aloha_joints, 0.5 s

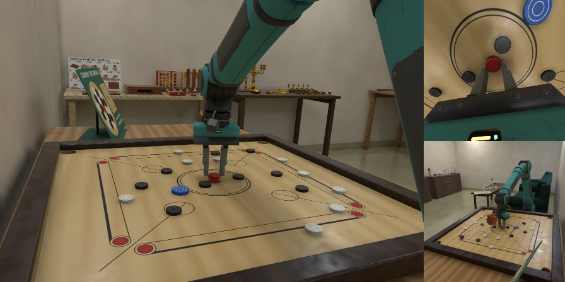R joints 5 22 94 0 64 8, 838 -65 24, 0 0 -100, 23 97 0, 30. Base. Camera 107 215 289, 91 -34 -23, -33 -94 5
[0.083, 0.385, 1.644, -0.002, 1.110, 0.147, 0.27, 0.000, 0.000, 0.000]

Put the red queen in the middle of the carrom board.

[0.082, 0.391, 1.652, -0.002, 1.094, 0.151, 0.41, 0.000, 0.000, 0.000]
